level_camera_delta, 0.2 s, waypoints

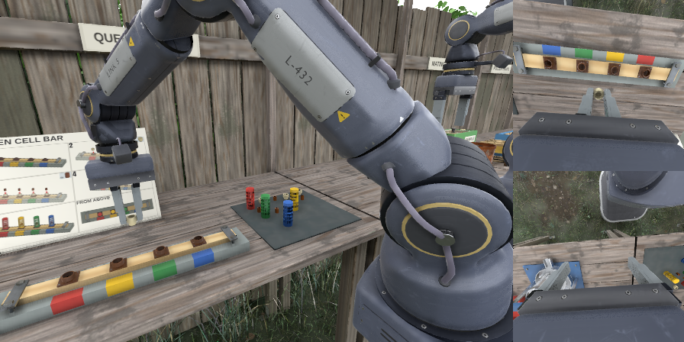R 527 74 673, 0 100 0, -89 0 -46, 110. L -266 222 452, 0 100 0, -88 0 -48, 19. Base. Camera 339, -1 28 96, 100 3 0

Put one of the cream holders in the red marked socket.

L459500465500500500497 B500500500
